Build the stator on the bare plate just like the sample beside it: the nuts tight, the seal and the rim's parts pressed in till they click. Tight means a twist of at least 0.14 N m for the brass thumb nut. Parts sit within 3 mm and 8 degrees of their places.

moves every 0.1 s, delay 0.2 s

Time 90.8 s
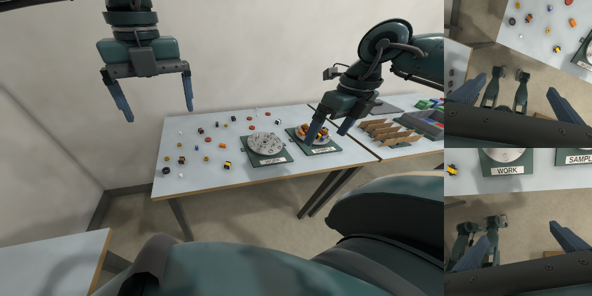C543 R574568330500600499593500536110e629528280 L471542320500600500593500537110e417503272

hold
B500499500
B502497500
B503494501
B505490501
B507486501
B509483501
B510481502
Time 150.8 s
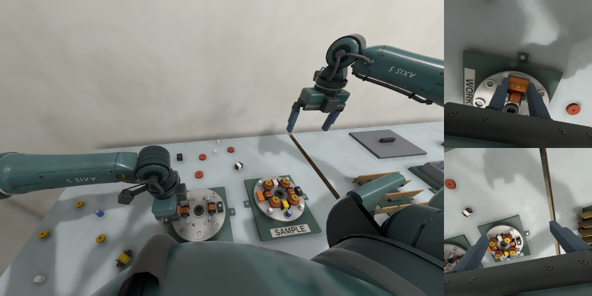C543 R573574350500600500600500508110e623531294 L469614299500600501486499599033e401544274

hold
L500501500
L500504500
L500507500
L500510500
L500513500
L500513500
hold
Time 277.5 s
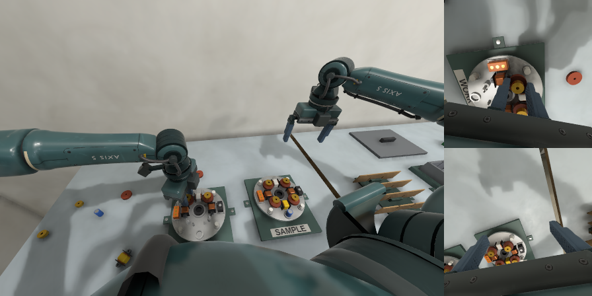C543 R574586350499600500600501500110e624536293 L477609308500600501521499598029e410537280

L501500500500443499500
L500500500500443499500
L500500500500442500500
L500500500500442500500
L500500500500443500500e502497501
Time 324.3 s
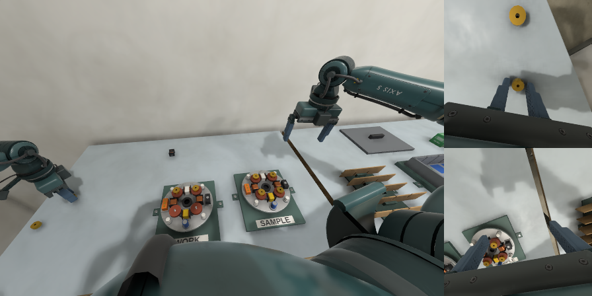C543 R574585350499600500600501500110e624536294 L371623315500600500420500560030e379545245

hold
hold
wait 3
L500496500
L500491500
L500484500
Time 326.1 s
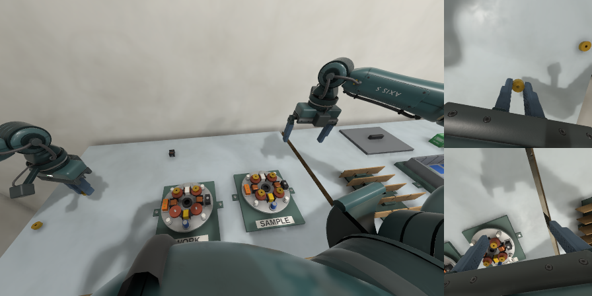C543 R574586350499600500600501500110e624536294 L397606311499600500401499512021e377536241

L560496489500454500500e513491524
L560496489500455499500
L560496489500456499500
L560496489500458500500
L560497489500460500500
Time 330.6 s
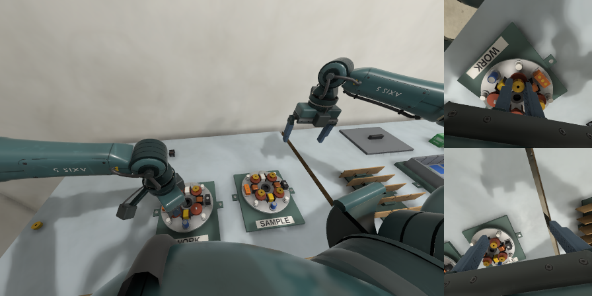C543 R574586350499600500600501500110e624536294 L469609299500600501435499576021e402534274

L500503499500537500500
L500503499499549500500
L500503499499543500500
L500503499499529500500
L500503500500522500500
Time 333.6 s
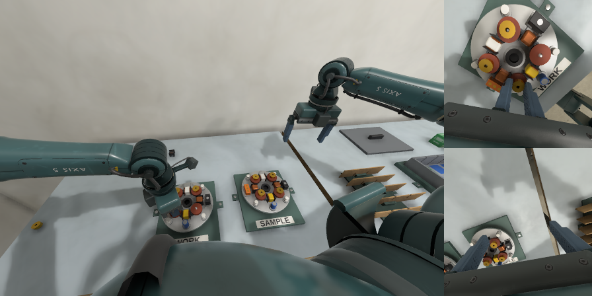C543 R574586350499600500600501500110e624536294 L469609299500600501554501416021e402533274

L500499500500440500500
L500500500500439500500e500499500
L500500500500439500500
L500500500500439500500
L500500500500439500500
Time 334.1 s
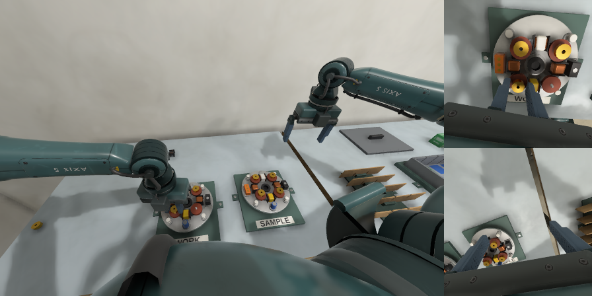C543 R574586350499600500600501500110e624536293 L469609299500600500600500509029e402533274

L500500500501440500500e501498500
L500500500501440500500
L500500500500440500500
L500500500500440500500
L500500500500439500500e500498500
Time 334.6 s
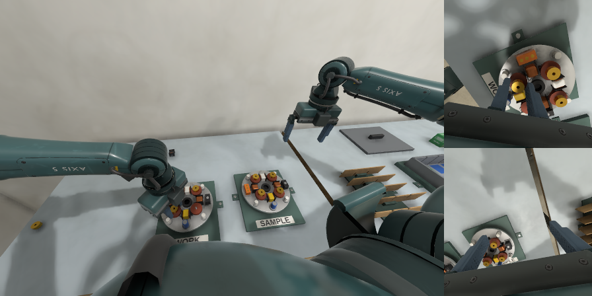C543 R574585350499600500600501500110e624536293 L469608299500600501536500593029e402533274

L500500500500440500500
L500500500500440500500
L500500500500439500500
L500500500500440501500e501499501
L500500500501440501500
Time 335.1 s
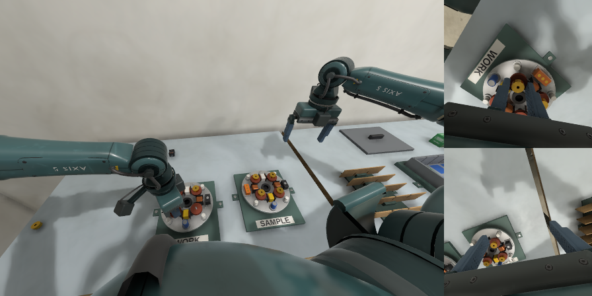C543 R574586350499600500600501500110e624536293 L469609299500600500440500580029e402533274

L500500500501439500500
L500501499500439500500e500500500
L500500500500440500500
L501500500501440500500
L500500500501439500500e501498500
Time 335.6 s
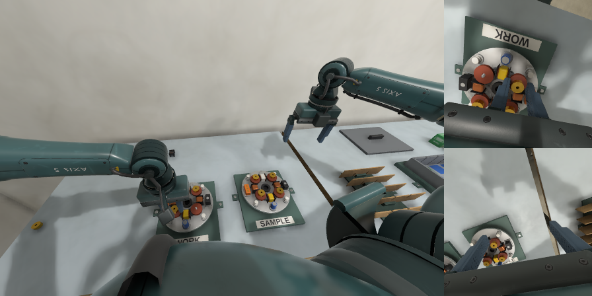C543 R574586350499600500600501500110e624536293 L469609299499600500404499471029e402533274

L500500500500448500488
L500500500500489500500
L500500500499533500500
L500500500499556500500
L500500500500561500500e500499500
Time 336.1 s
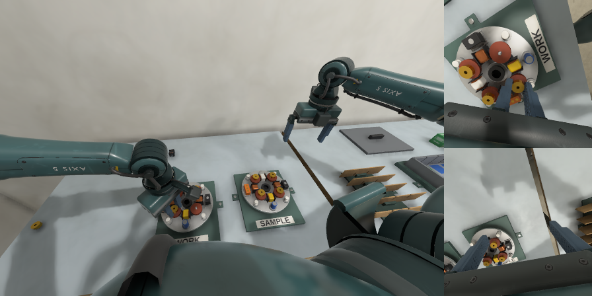C543 R574586350499600500600501500110e624536293 L469609299500600501440500420021e402532274

L500500500500561500500
L500501500500561500500
L500501500500560500500
L500501500500560500500e500499500
L500501500499561500500
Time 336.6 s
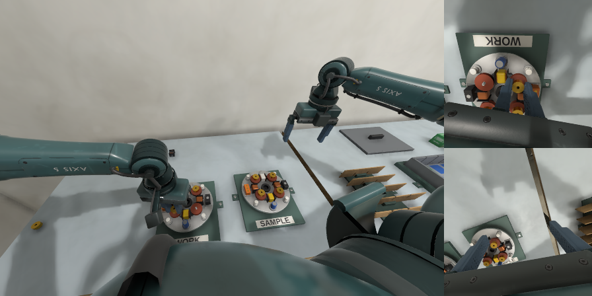C543 R574586350499600500600501500110e624536294 L469609299499600500400499507021e402533274

L500501500499561500500
L500501500499560500500
L500501500500561499500e499499499
L501501500499561499500
L501501500499560500500
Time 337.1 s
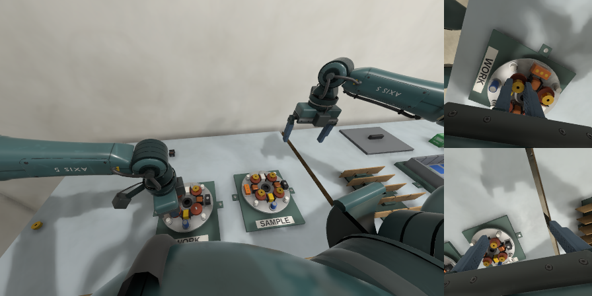C543 R574586350499600500600501500110e624536294 L469609299499600500473499596021e402533274

L501501500500560500500
L500501500500560500500
L500501499499561500500e500499500
L500501499499561500500
L500501499499561500500
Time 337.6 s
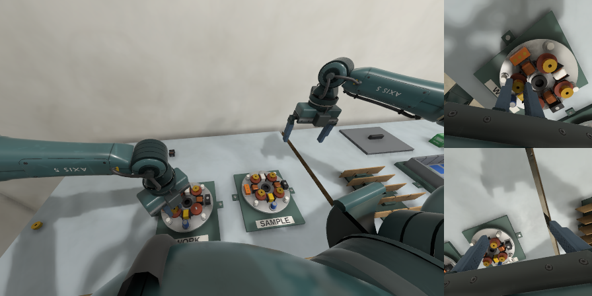C543 R574586350499600500600501500110e624536293 L469609299499600501574500567021e402533274

L500501499499561500500
L500501499499560500500e502498501
L500501499500560500500
L500501499500561500500
L500501499499556500500
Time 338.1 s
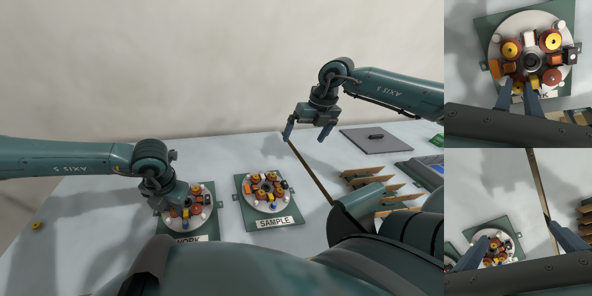C543 R574586350499600500600501500110e624536293 L469609299500600500593500462021e402533274

L500501499499536501500
hold
L500501500500502500500
hold
L500501500500496500510
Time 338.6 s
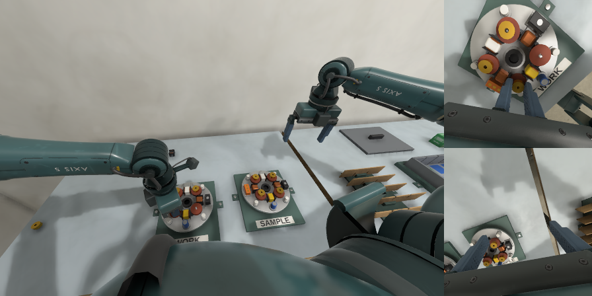C543 R574586350499600500600501500110e624536293 L469609299499600500550501414021e402533274

L500501500500475500508
L500501500500452500500e500498500
L500499500501441500500
L500499500501439500500
L500500500500440500500
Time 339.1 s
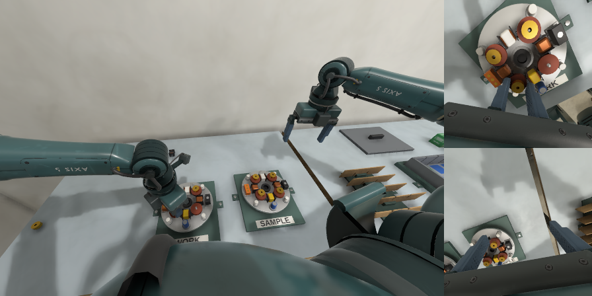C543 R574586350499600500600501500110e624536293 L469609299499600500577500436029e402533274

L500500500500440500500
L500500500500439500500e500499500
L500500500501439500500
L500500500501440500500
L500500500500440500500e500499500
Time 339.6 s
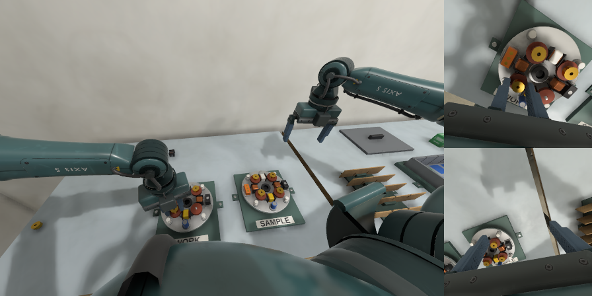C543 R574586350499600500600501500110e624536293 L469609299499600500586501551029e402533274

L500500500500439500500
L500500500501439500500
L500500500501439500500
L500500500500440500500e500499500
L500500500500440500500
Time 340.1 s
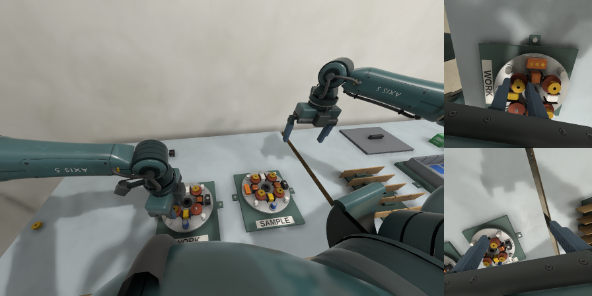C543 R574586350499600500600501500110e624536293 L469609299499600500492500600029e402533274

L500500500500440500500
L500500500500439500500e500499500
L500500501501439500500
L500500500501440501500
L500500499500440500500
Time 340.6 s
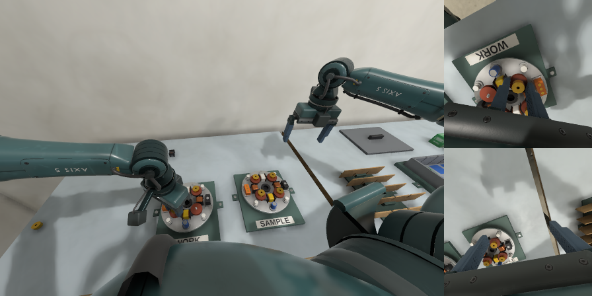C543 R574586350499600500600501500110e624536293 L469609299500600500407500537029e402534274

L500500500500439500500e501498500
L500500500500439500500
L500500500500440500500
L500500500500448500488
L500500500500489500500
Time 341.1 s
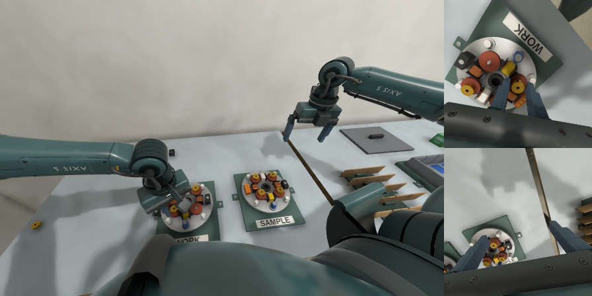C543 R574585350499600500600501500110e624536293 L469609299500600500426500433029e402532274

L500500500500533500500
L500500500500556500500e500497500
L500500500500561500500
L500500500500561500500
L500500500500561500500
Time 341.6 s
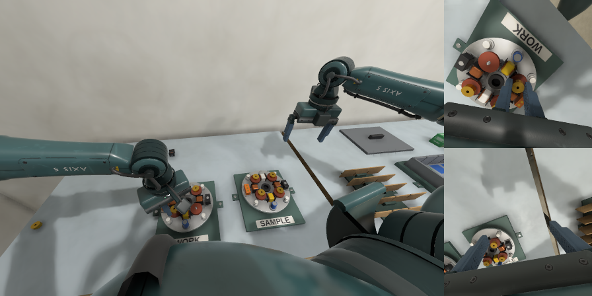C543 R574586350499600500600501500110e624536294 L469609299500600500412500453021e402533274

L500500500500560500500
L500500500500560500500e500498500
L500500500499560500500
L500500500499560500500
L500500500500561500500
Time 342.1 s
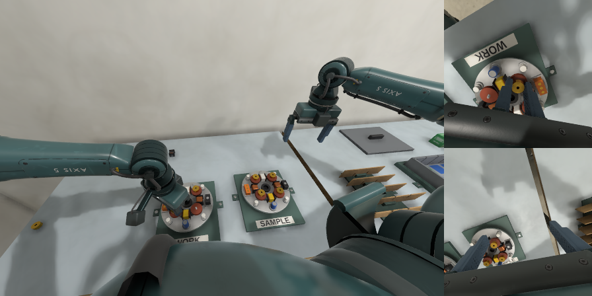C543 R574586350499600500600501500110e624536293 L469609299500600500419499559021e402533274

L500500500500561500500
L500500500500561500500e501498500
L500500500499561500500
L500500500499561500500
L500500500499560500500
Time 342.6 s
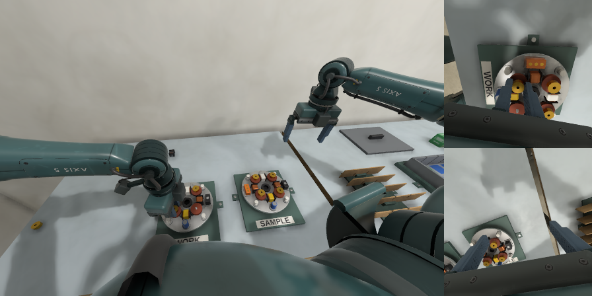C543 R574586350499600500600501500110e624536293 L469609299499600500517500598021e402533274

L500500500500560500500e500498500
L500500500500561500500
L500500500499561500500
L500500499499560500500
L500501499500560500500e501497500
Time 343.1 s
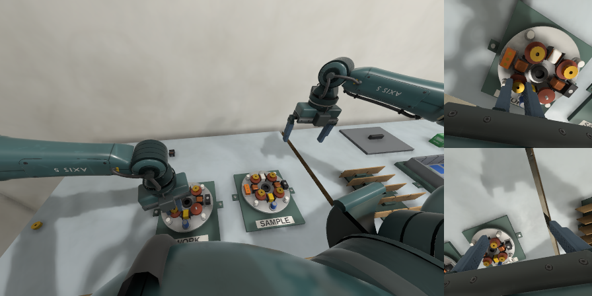C543 R574586350499600500600501500110e624536293 L469609299500600501596500528021e402533274

L500501499500561500500
L500501500499561500500
L500501500499557500500
L500501500500535500500
L500500500500513500500
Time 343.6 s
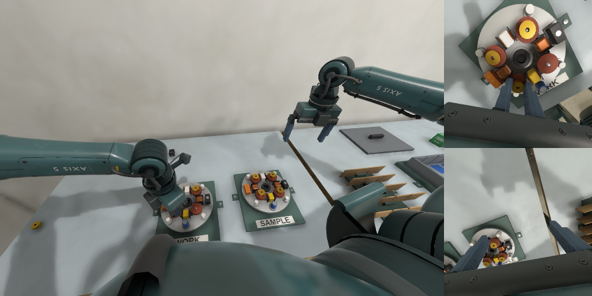C543 R574585350499600500600501500110e624536293 L469609299500600500575500433021e402532274

hold
hold
L500500500500475500510
L500500500500451500508
L500500500500441500500e500498500
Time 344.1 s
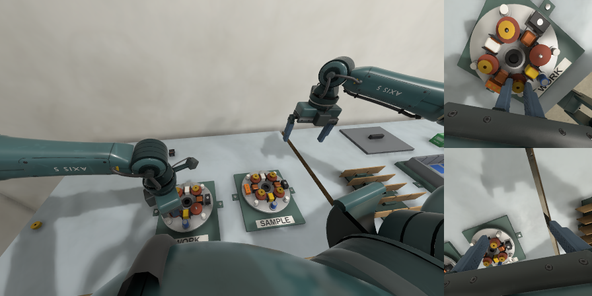C543 R574585350499600500600501500110e624536294 L469609299500600500554500416021e402533274

L500500500500439500500
L500500500500439501500
L500501500500440501500
L500500500501440500500e500500500
L500500500501439500500
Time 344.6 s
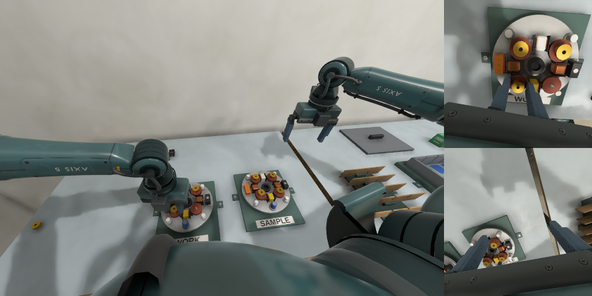C543 R574586350499600500600501500110e624536294 L469609299499600500600501509029e402533274

L500500500501440500500
L500500500500440500500e501497500
L500500500500440500500
L500500500501439500500
L500500500501440500500
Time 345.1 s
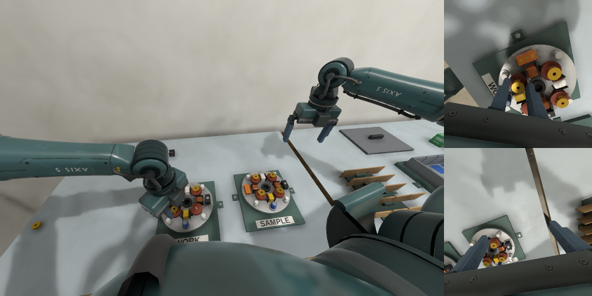C543 R574586350499600500600501500110e624536293 L469609299499600500536500593029e402533274

L500500500500440500500
L500500500500439500500
L500500500500439500500e500498500
L500500500501439500500
L500500500501440500500
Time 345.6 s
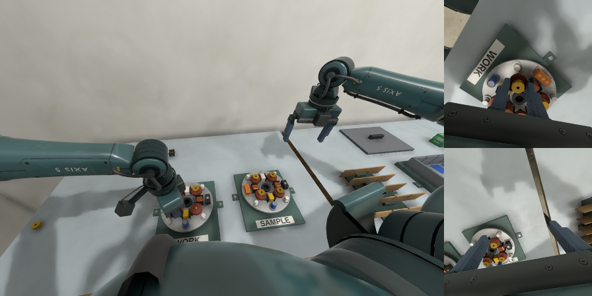C543 R574586350499600500600501500110e624536293 L469609299499600500432500573029e402534274

L500500499500440500500
L500500500500439500500e500500500
L500500500500439500500
L500500500500440500500
L500500500500440500500e500498500
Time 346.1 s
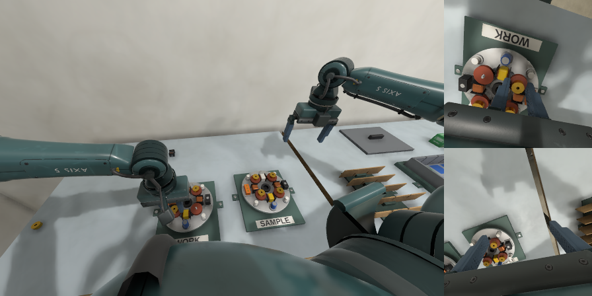C543 R574586350500600500600500500110e624536293 L469609299500600500404500471029e402534274

L500500501500448501488
L500500500500489501500
L500500499500534500500
L500500500500556499500
L500500500500560500500
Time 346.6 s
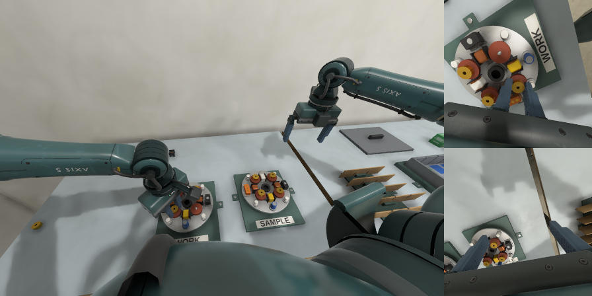C543 R574586350499600500600501500110e624536294 L469609299499600500446500416021e402533274

L500500500500560500500e500499500
L500500500499561500500
L500500500499560500500
L500500500500560500500e501497500
L500500500500561500500
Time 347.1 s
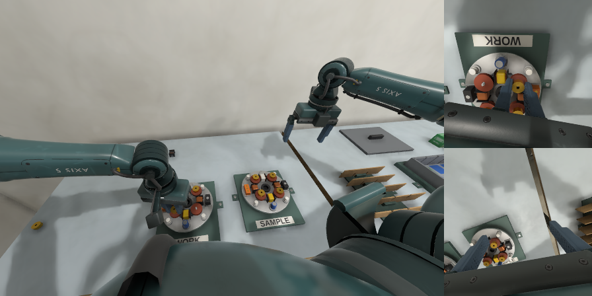C543 R574586350499600500600501500110e624536293 L469610299499600500400499508021e402534274

L500500500500561500500
L500500500499561500500
L500500500499560500500
L500500500499560500500e500498500
L500501500499560500500
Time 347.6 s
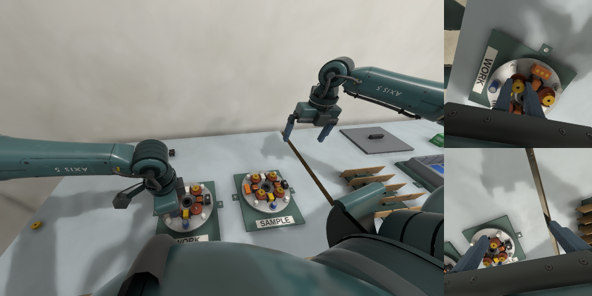C543 R574585350499600500600501500110e624536294 L469609299499600500474500596021e402533274

L500501500499560500500
L500501500499561500500
L500501500499561500500e499500500
L500501500499561500500
L500501500500560500500
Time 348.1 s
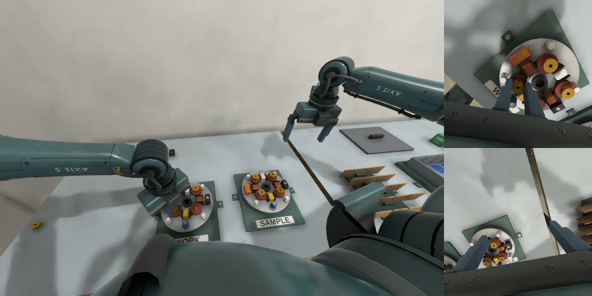C543 R574585350499600500600501500110e624536294 L469609299499600500575500566021e402533274

L500501500500561500500e501497500
L500501500499561500500
L500501500499560500500
L500500500499560500500
L500500500500557500500
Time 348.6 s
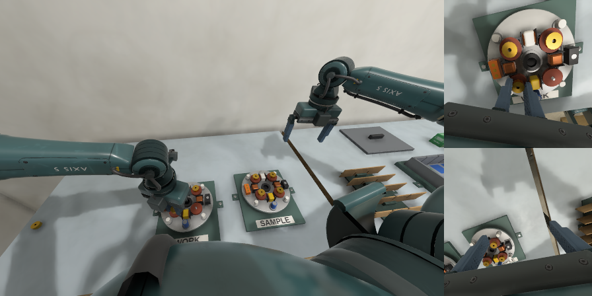C543 R574585350499600500600501500110e624536294 L469609299499600500593501462021e402532274

L500500500500536500500
L500500500500513500500
hold
hold
L500500500500477500510e500496500
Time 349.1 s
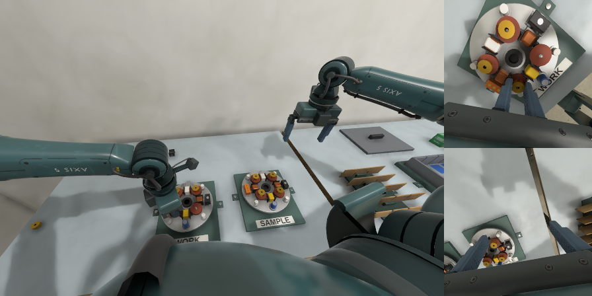C543 R574585350499600500600501500110e624536294 L469609299499600500550501414021e402533274

L500500500500453500508
L500500500500443500500
L500501500500443500500
L500500500500442500500
L500500500501442500500e500498500
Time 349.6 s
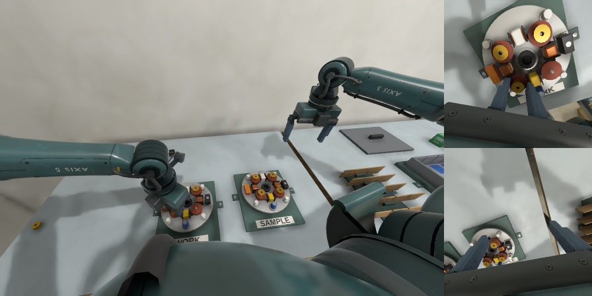C543 R574586350499600500600501500110e624536294 L469609299499600500592501461029e402533274

L500500500501442500500
L500500500500442500500
L500500500500442500500
L500500500500442500500e501497500
L500500500501443500500
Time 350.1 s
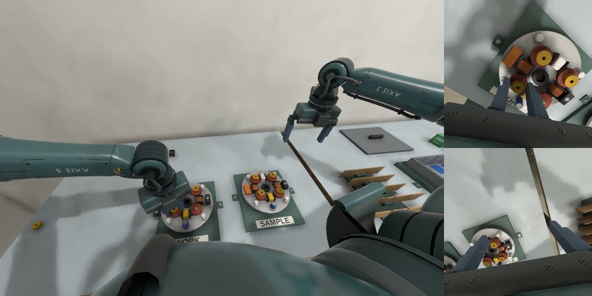C543 R574586350499600500600501500110e624536293 L469610299499600500578500562029e402534274

L500500500501443500500
L500500500500442500500
L500500500500442500500
L500500500500442500500
L500500500500442500500
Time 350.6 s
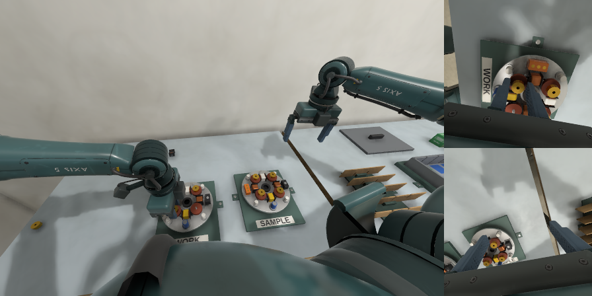C543 R574585350499600500600501500110e624536294 L469609299499600500484500599029e402533274

L500500500501443500500e500499500
L500500500501443500500
L500500500500442500500
L500500500500442500500e500498500
L500500500500443500500
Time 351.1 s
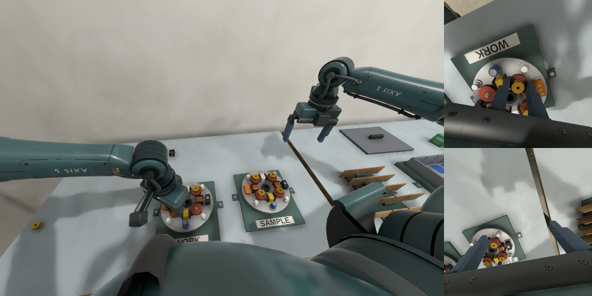C543 R574586350499600500600501500110e624536294 L469610299500600500406500534029e402534274

L500500500500442501500
L500500500500442500500
L500500500500442500500
L500500500500443500500e500499500
L500500500500450500483
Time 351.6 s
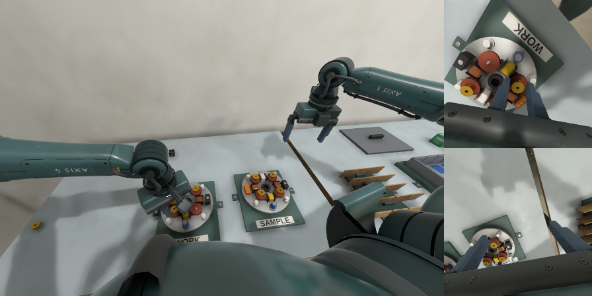C543 R574586350499600500600501500110e624536293 L469609299500600500425500434029e402534274

L500500500500490500500
L500500500500533500500
L500500500500555500500e502498501
L500500500500559500500
L500500500500559500500
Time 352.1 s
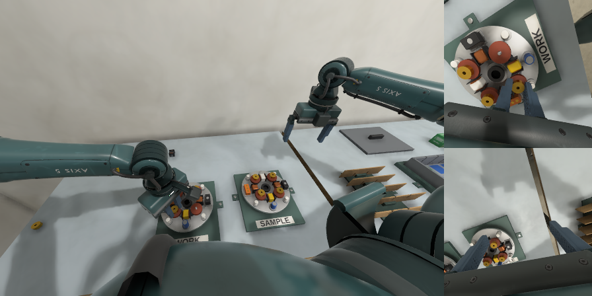C543 R574586350499600500600501500110e624536293 L469610299500600500438500422020e402534274

L500500500500559500500
L500500500500559500500
L500500500500559500500e501496500
L500500500500559500500
L500500500500559500500
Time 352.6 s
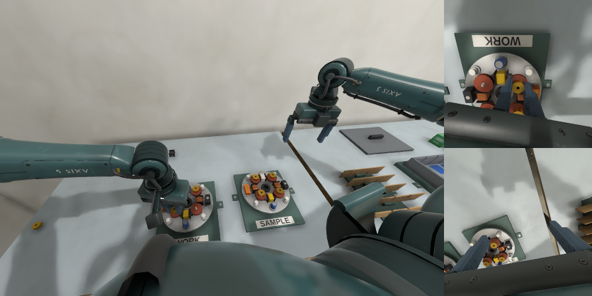C543 R574586350499600500600501500110e624536293 L469610299500600500402500519020e402534274

L500500500499559500500
L500500500499559500500
L500500500500559500500
L500500500500559500500e500498500
L500500500499559500500
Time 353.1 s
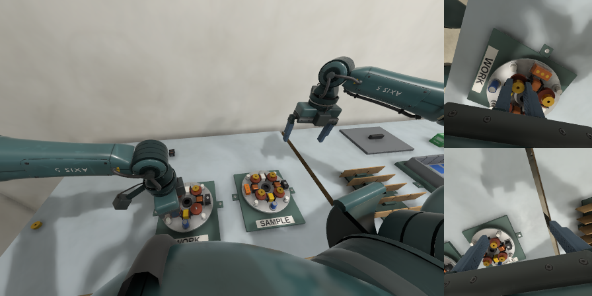C543 R574585350499600500600501500110e624536294 L469609299499600500471499596020e402533274

L500500500499559500500
L500500500499559500500
L500500500499558500500e500498500
L500499500500559500500
L500499500500560500500
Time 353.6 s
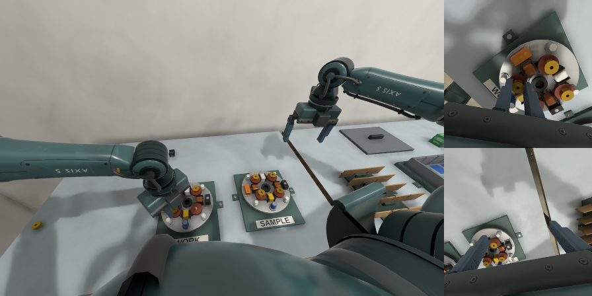C543 R574586350499600500600501500110e624536293 L469610299500600500571500570020e402534274

L500499500500560500500
L500500500500556500500
L500500500500536501500e502496501
hold
hold
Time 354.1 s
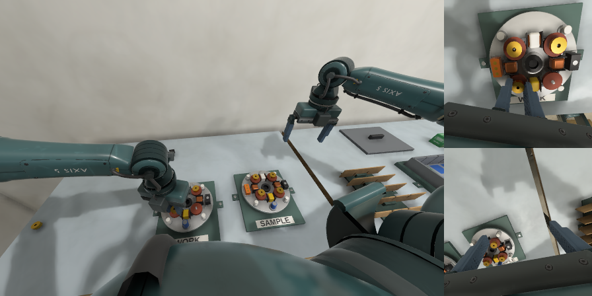C543 R574586350499600500600501500110e624536294 L469609299500600501597500476021e402534274

L500500499500501500500
L500500499500501500510
L500500499499501500507
hold
hold
L500499501
